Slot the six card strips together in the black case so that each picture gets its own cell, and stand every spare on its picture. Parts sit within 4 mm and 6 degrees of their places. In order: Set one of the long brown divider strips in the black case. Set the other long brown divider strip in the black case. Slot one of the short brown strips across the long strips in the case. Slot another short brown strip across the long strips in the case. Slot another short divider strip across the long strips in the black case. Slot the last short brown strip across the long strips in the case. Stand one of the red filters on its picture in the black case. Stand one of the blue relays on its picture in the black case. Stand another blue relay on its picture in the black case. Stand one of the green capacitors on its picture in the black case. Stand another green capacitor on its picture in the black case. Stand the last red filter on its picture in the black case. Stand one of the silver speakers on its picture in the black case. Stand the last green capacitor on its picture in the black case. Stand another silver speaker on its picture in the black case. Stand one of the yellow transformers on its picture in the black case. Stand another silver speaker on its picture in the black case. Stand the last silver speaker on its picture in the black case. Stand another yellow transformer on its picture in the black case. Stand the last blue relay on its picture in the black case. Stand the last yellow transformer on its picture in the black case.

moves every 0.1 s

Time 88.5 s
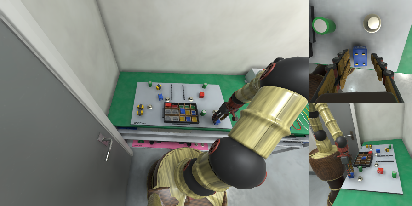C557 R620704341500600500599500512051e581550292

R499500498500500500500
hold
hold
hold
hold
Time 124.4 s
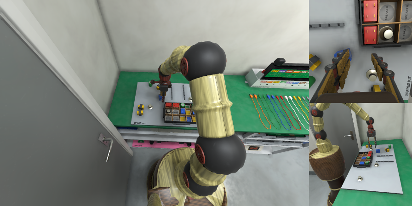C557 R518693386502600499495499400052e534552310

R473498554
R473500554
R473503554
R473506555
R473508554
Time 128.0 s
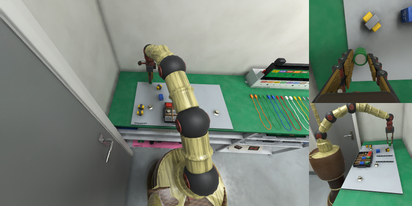C557 R494694434501600500494500400033e521582339

R513469489
R523480481
R536489472
R545495465
R549498461
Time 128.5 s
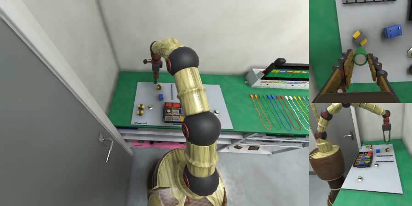C557 R508685423500600501494501400033e529567329

R550498460499500499500
R550499460
R550500461
R550499461
R550499461
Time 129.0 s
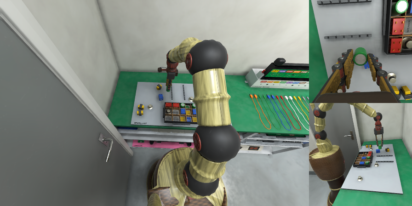C557 R534685402500600500495500400033e541553315

R550501460
R550503460
R549506461
R548508462
R543508466
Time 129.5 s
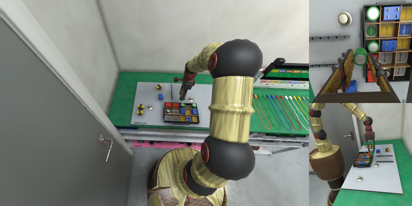C557 R560688382500600500495500400033e552547304

R536506471
R523503481
R511501490
R503499497
R500499499500499499500
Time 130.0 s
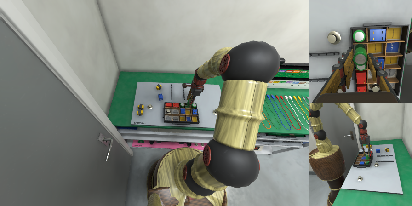C557 R570690373500600499495499400033e556546300

hold
hold
hold
hold
hold
R499498499
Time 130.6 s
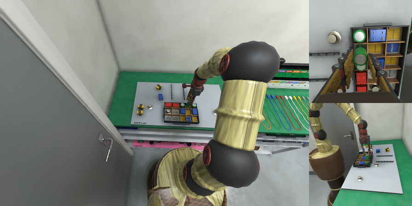C557 R570690373501600500495500400033e556545300

hold
hold
hold
R500502499
R500508499
R500518500
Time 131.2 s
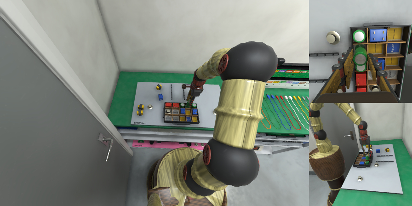C557 R570693373501600499495500400033e556546301

R500525500
R500524499
R500518499
R500509499
R500502498501501500510
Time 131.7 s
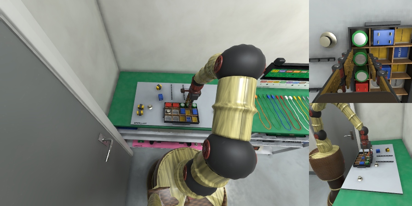C557 R570703373501600500495500400033e557552307

R500498499501501500506
R500499499500500500500
hold
R499499499
hold
